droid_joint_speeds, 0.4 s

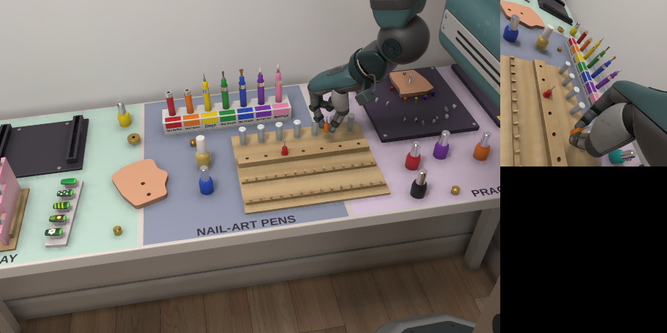R joints -40 67 128 -53 0, 340 258 65, 0 0 -100, 76 65 0, 0, tips 15 36 124, 16 56 125, 6 44 68. Torso joints 825. Base. Camera -391 500 674, 72 -9 -68, -17 -98 -5

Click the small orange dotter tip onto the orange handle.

[-0.17, -0.32, -0.44, 0.77, 0.00, 1.00, 0.000, 0.000, 0.000, 0.000, 0.000, 0.000, 0.000, 0.000, -0.004, 0.000, 0.000, 0.000, 0.000]
